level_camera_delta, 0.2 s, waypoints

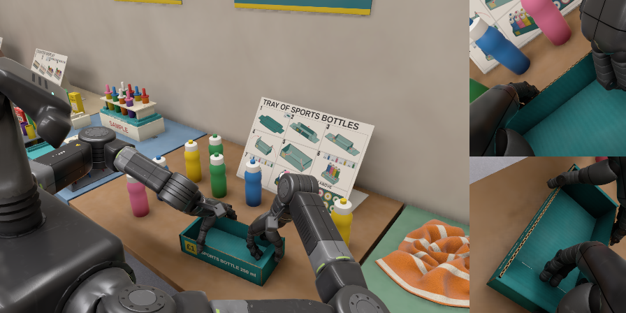R 59 658 683, 17 98 -10, -83 20 51, 37, tips 15 25 125, 24 76 125, 7 78 125, -10 40 66, -22 39 60. L -75 653 763, 0 100 -1, -57 -1 -82, 96, tips 15 26 115, 21 -121 115, 4 -118 118, -12 -117 116, -28 -112 97. Base. Camera 699, -2 48 88, 100 4 0

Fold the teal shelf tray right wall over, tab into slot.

R503502498500500500496t500504500i500500500m500500500r500500500l500500500 L500501500500500500500t499500500i500501500m500500500r500499500l500499500 B500500500
